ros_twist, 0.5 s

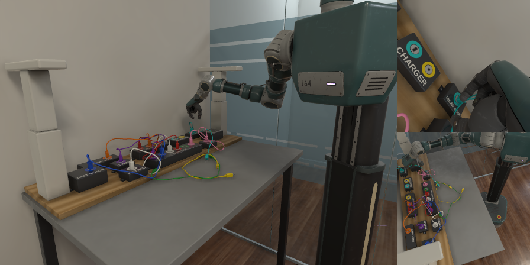R 130 -758 173, -30 -24 -92, 63 -77 0, 12, tips 15 28 124, 15 66 125, 7 43 74, -10 40 66, -21 39 59. Base. Camera 621 471 402, -37 -90 -23, -92 38 -1

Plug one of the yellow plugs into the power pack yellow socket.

twist: {linear: {x: 0.005, y: 0.227, z: -0.025}, angular: {x: 0.34, y: -0.34, z: 0.33}}
gripper: {position: 0.011}
thumb: {thumb_x: 0.000, thumb_y: 0.000, thumb_z: 0.000}
index: {index_x: 0.000, index_y: 0.000, index_z: 0.000}
middle: {middle_x: 0.000, middle_y: 0.000, middle_z: 0.000}
ring: {ring_x: 0.000, ring_y: 0.000, ring_z: 0.000}
little: {little_x: 0.000, little_y: 0.000, little_z: 0.000}
cmd_vel: {linear: {x: 0.000, y: 0.000}, angular: {z: 0.000}}
